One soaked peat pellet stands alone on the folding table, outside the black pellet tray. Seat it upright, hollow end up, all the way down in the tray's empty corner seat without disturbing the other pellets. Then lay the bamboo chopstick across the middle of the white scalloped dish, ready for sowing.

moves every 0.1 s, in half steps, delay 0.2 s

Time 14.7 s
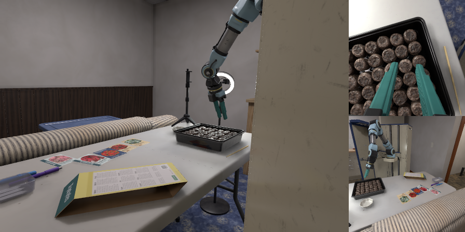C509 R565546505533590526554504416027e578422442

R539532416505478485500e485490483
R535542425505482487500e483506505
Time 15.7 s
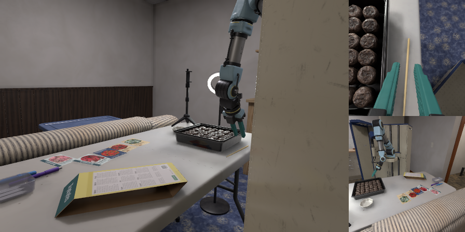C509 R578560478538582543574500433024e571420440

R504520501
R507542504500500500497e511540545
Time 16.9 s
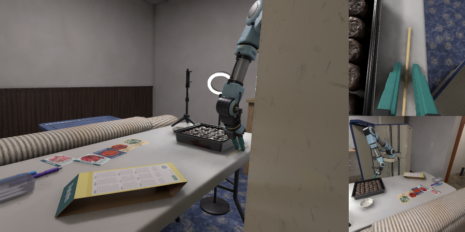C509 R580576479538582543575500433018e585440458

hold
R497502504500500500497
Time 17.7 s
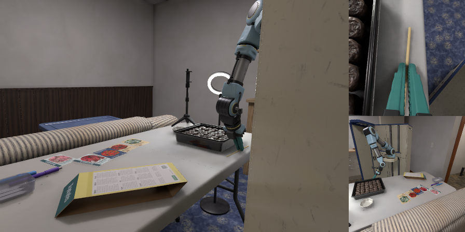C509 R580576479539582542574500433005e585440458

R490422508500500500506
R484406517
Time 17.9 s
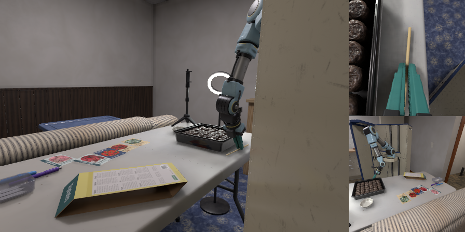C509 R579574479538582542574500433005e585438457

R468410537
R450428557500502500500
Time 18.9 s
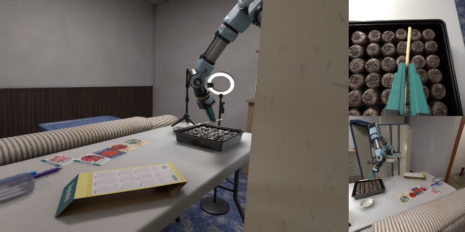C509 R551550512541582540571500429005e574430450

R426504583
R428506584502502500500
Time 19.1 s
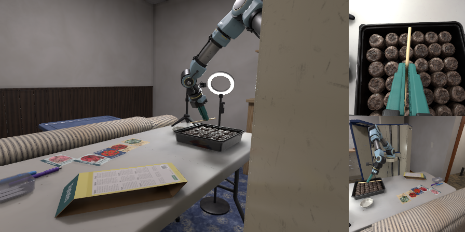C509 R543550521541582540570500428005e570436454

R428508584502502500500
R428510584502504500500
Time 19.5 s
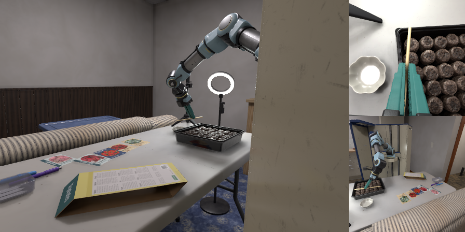C509 R527552540542582538568499426005e559452462

R455520554502500500500
R468516537
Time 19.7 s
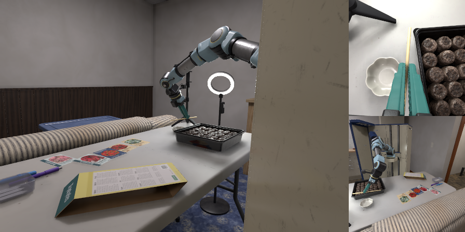C509 R520554548543582537567499426005e552463465

R486506520
hold
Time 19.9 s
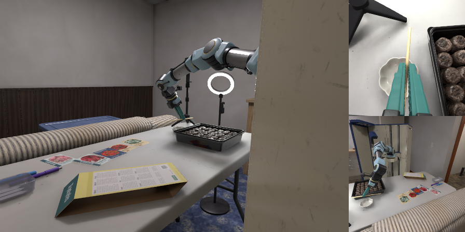C509 R515557553543582537566499425005e546474466

R502496500
hold
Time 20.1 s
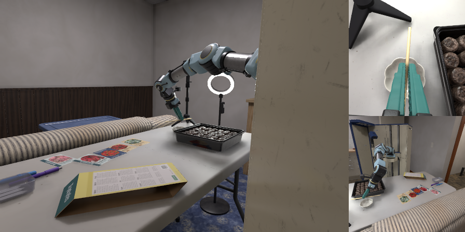C509 R514558555543582538567500425005e543479466

R500502498
R504516501
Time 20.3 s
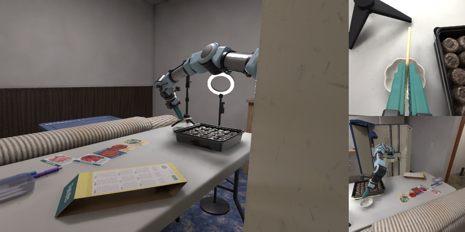C509 R514557555543582538567500426005e543479466

R507532505
R509542508
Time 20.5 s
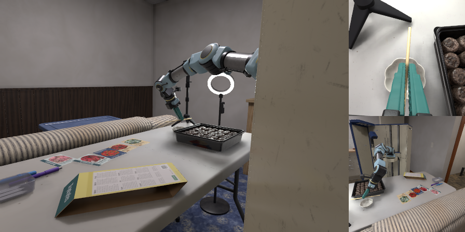C509 R514558555543582538567500426005e543479466

R507544505
R505534503502500500500
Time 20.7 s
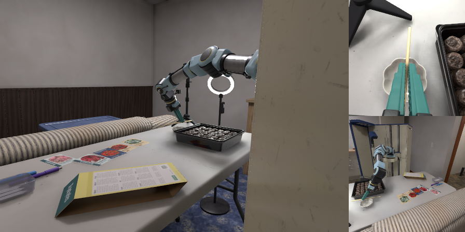C509 R515562556543582538567500425005e543481466

R502520500
R500508500
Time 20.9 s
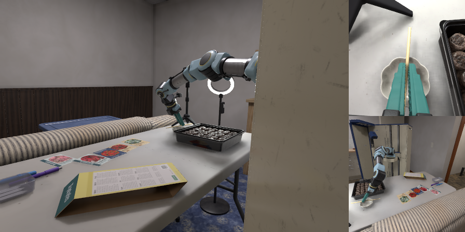C509 R515568556543582538567500425005e542485466

R500502500
hold
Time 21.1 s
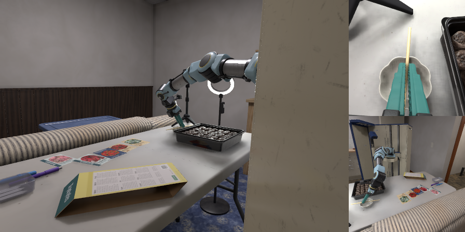C509 R516569557543582538566500425005e542487467

hold
R500502500500500500515
hold
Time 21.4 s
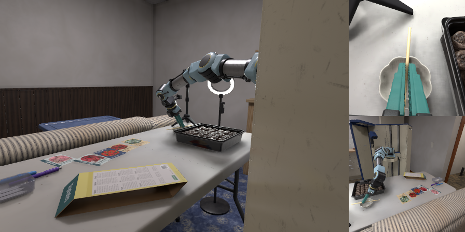C509 R516569557543582538566500425005e542487466

R500502498
hold
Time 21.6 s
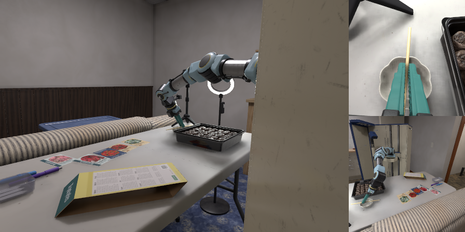C509 R515569557543582538566500425010e542487466

hold
hold
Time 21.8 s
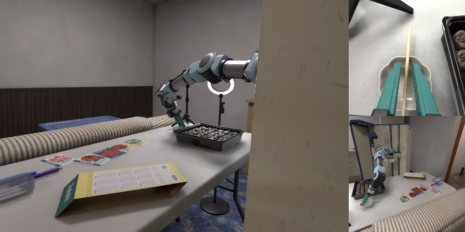C509 R515570557543582538566500425020e542488466

R501486496
R500466492
R500444482500500500540
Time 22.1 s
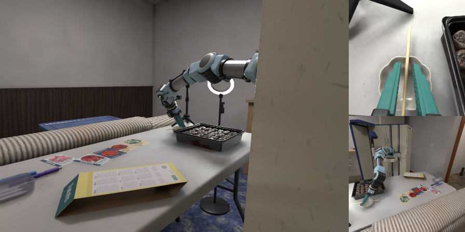C509 R515570557543582538566500425020e542487466

R499426465500500500540
R497416453500500500540
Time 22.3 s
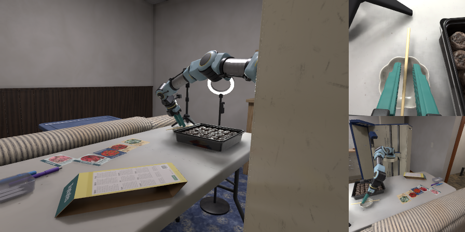C509 R515567556543582538566500425020e543484466

R497416444498500500540
R498432449498500500536
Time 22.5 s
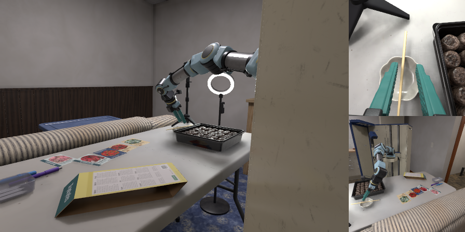C509 R515559553543582539567500425035e545475466

R499450463
R498472477
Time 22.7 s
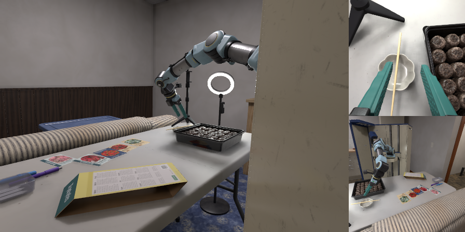C509 R515550547543582539567500426053e547465464

R500488490
R501496496
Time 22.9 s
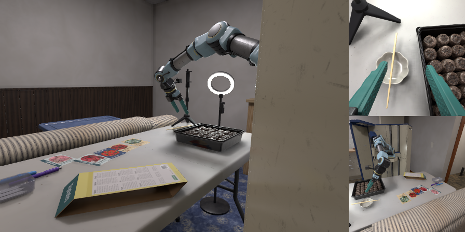C509 R514545543543582539567500426071e549459462

hold
hold
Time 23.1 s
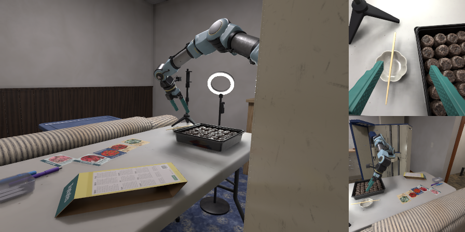C509 R514543541543582539567500426080e549457461

hold
hold
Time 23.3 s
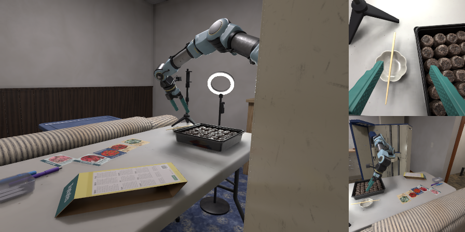C509 R514543541543582538567500426080e549457461

hold
hold
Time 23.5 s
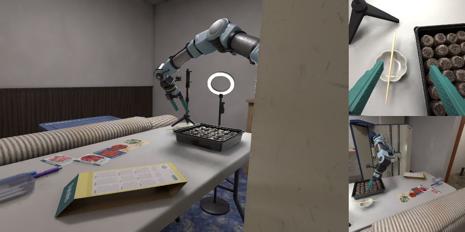C509 R514543541543582538567500426080e549457461

hold
hold
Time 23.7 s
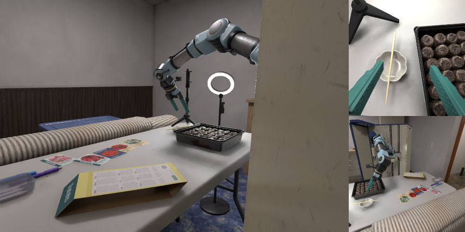C509 R514543541543582538567500426080e549457461

hold
hold
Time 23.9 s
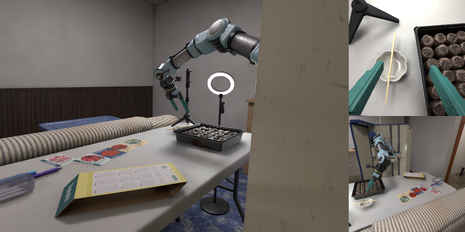C509 R514543541543582538567500426080e549457461

done
